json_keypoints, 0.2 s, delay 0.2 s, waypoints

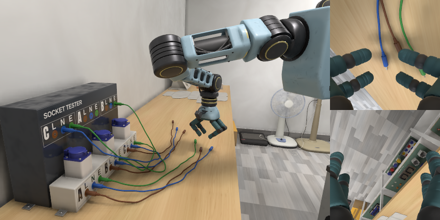R 346 -250 358, 0 0 -100, 0 100 0, 112, tips 19 -66 131, 19 66 131, -19 66 131, -19 -66 131. L 306 284 67, -1 1 -100, 81 58 0, 30, tips 19 23 109, 19 -23 109, -19 -24 109, -19 23 109. Base. Camera -498 688 416, 93 -27 -26, -27 -96 0
{"right": {"points": [345.9, -249.5, 478.1, 345.7, -315.6, 358.2, 345.7, -183.9, 358.0], "thumb": [18.6, -65.9, 131.1], "index": [18.6, 65.7, 131.2], "middle": [-18.6, 65.7, 131.2], "ring": [-18.6, -65.7, 131.2]}, "left": {"points": [307.4, 282.6, 186.8, 326.6, 298.7, 66.7, 285.7, 269.4, 66.8], "thumb": [18.6, 23.0, 108.9], "index": [18.6, -23.5, 108.9], "middle": [-18.6, -23.5, 109.0], "ring": [-18.6, 23.0, 109.0]}, "base": [0.0, 0.0, 0.000]}

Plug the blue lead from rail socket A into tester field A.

{"right": {"points": [344.7, -249.2, 478.4, 344.4, -315.3, 358.5, 344.4, -183.6, 358.3]}, "left": {"points": [309.5, 273.3, 181.6, 329.7, 289.0, 61.6, 288.1, 260.3, 61.5], "thumb": [18.6, 23.6, 108.8], "index": [18.6, -23.0, 109.5], "middle": [-18.6, -24.2, 108.8], "ring": [-18.6, 22.9, 109.1]}, "base": [0.5, -0.4, 0.000]}
